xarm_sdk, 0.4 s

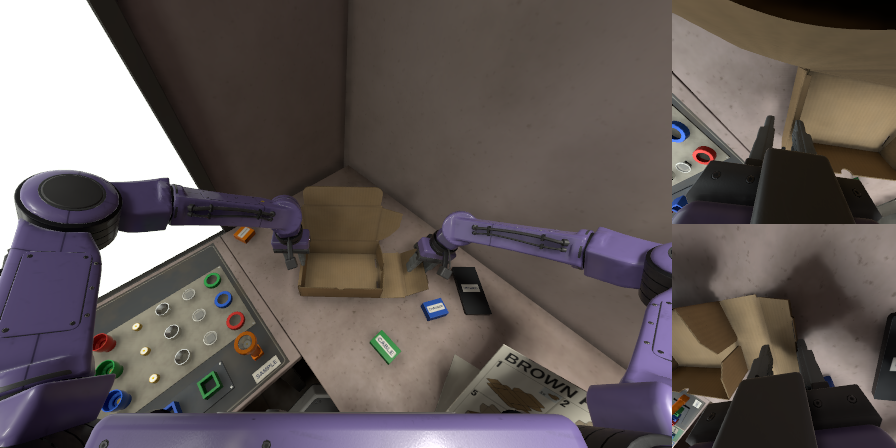R 491 -246 51, 0 26 -97, -2 -97 -26, 36. L 498 117 85, 0 -1 -100, -2 -100 1, 28. Base. Head 0 52. Camera 122 -1 735, 62 0 -79, 0 -100 0
right.set_servo_cartesian([491.1, -246.4, 51.2, -165.1, 0.0, -1.1])
right.set_gripper_position(325)
left.set_servo_cartesian([498.5, 116.6, 85.2, 179.4, -0.3, -1.2])
left.set_gripper_position(250)
base.move(0.0, 0.0, 0.0)
head.move(0.1, 52.0)

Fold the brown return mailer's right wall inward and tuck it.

right.set_servo_cartesian([492.7, -226.6, 56.4, -165.1, 0.1, -1.1])
right.set_gripper_position(217)
left.set_servo_cartesian([498.5, 118.1, 77.6, 179.9, -0.1, -0.9])
left.set_gripper_position(251)
